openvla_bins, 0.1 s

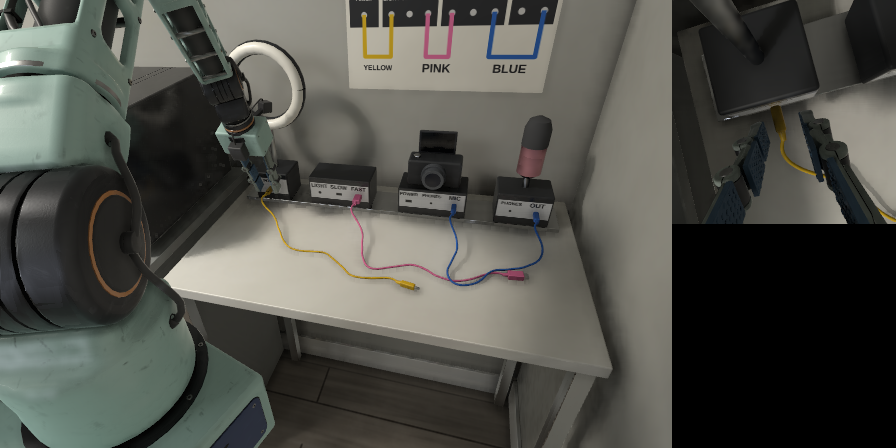R -167 -98 972, 16 58 80, 95 12 -27, 34. Camera 539, -6 -82 -57

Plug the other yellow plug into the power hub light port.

136 128 112 129 137 134 63
